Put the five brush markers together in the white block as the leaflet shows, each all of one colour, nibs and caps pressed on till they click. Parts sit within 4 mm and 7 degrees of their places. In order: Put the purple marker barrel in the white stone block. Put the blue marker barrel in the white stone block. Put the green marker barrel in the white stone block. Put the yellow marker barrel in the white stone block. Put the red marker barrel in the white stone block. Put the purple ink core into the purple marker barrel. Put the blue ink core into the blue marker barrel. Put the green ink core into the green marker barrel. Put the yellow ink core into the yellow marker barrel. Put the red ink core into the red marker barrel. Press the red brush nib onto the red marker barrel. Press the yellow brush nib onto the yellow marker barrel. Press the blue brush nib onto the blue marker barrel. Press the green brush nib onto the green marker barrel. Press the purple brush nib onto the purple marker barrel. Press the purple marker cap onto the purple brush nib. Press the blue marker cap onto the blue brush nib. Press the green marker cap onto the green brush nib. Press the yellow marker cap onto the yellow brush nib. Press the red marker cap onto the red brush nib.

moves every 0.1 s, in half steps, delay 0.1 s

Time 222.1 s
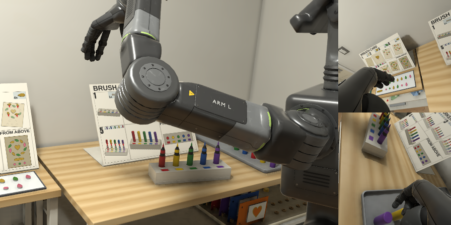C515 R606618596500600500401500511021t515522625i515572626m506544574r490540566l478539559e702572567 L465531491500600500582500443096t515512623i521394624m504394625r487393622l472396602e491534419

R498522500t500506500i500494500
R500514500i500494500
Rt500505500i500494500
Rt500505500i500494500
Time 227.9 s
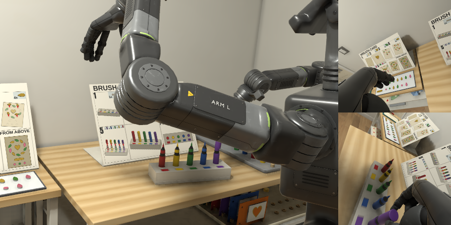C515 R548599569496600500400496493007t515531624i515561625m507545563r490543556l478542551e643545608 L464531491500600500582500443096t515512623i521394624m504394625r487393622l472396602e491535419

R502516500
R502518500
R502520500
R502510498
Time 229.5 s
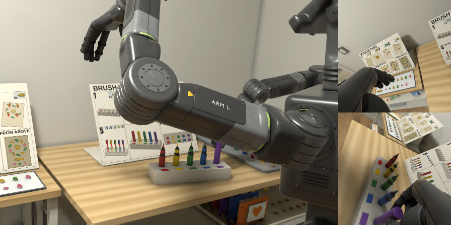C515 R548607569497600500400497493002t515535623i516558625m507545563r490543556l478542551e642548609 L464531491500600500582500443096t515512623i521394624m504394625r487393622l472396602e491535419

hold
hold
hold
hold
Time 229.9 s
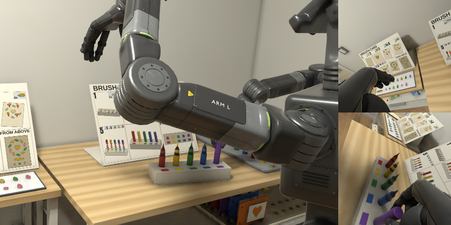C515 R548607569497600500400497493002t515535623i516558625m507545563r490543556l478542551e642547609 L464531491500600500582500443096t515512623i521394624m504394625r487393622l472396602e491535419

R502504500
R502506500
R502508500
R502508500
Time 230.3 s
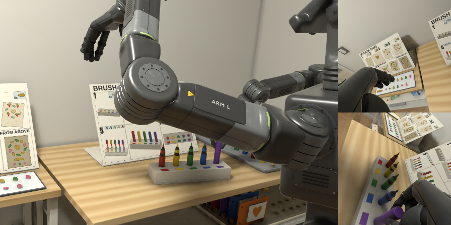C515 R548608569496600500400496493001t516535623i516558625m507545563r490543556l478542551e642548609 L464531491500600500582500443096t515512623i521394624m504394625r487393622l472396602e491535419

R502506498
hold
hold
hold
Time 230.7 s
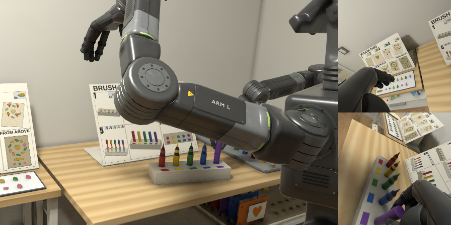C515 R548608569496600500400496493001t515535623i516558625m507545563r490543556l478542551e642548609 L464531491500600500582500443096t515512623i521394624m504394625r487393622l472396602e491535419

hold
hold
hold
R502502500
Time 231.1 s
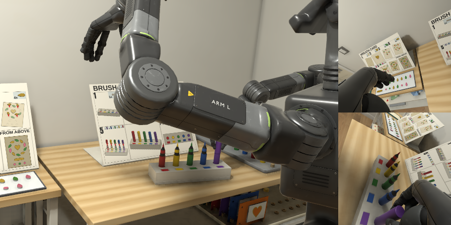C515 R548608569496600500400496493001t516535623i516558625m507545563r490543556l478542551e642548609 L464531491500600500582500443096t515512623i521394624m504394625r487393622l472396602e491535419

hold
hold
hold
hold
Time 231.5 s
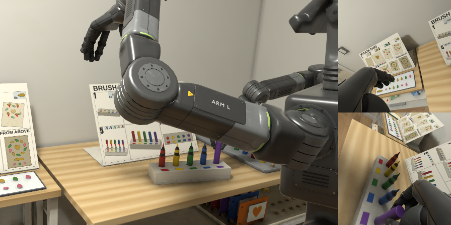C515 R548608569496600500400496493002t516535623i516558625m507545563r490543556l478542551e642548609 L464531491500600500582500443096t515512623i521394624m504394625r487393622l472396602e491535419

hold
hold
hold
hold
